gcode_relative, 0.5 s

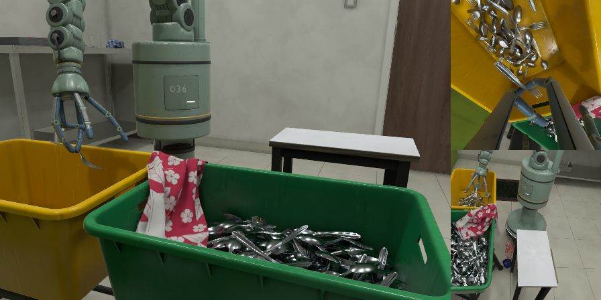R 360 -354 612, 34 -1 -94, 57 80 19, 182, tips 0 50 141, 8 -3 192, 76 104 177, -76 104 177, -8 -3 192. Camera 1333 -320 853, -89 36 -26, 37 93 1

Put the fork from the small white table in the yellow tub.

G91 G1 X5.3 Y-3.8 Z-22.0
